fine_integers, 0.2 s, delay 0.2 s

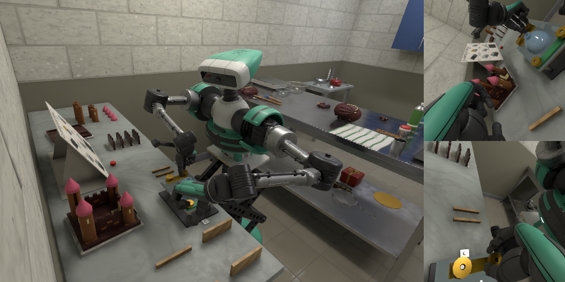R 343 60 93, 1 -2 -100, -58 -82 1, 19, tips 16 31 125, 24 60 126, 7 69 126, -10 41 66, -22 39 59. L 519 366 188, 39 -13 -91, -4 99 -16, 16, tips 17 -26 107, 17 -69 108, 6 -44 74, -10 -40 66, -21 -39 60. Base. Camera 770 787 658, -55 -70 -45, -80 59 7
34335,6015,9252,29817,-9473,275,1862,1556,3082,12491,2398,5959,12563,666,6928,12639,-1000,4058,6602,-2155,3884,5948,51856,36564,18753,-1063,27308,-2117,1559,1699,-2564,10664,1697,-6871,10799,638,-4375,7427,-1002,-3986,6583,-2107,-3884,5967,0,0,0

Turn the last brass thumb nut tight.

34353,6027,9217,26220,-17102,299,0,1658,4480,11911,2280,5216,12215,548,5409,12134,-997,4058,6190,-2004,3886,5534,51860,36615,18727,-1064,27307,-2122,1552,1685,-2485,10670,1673,-6867,10790,638,-4379,7440,-1008,-3964,6552,-2144,-3923,5905,-2,9,1
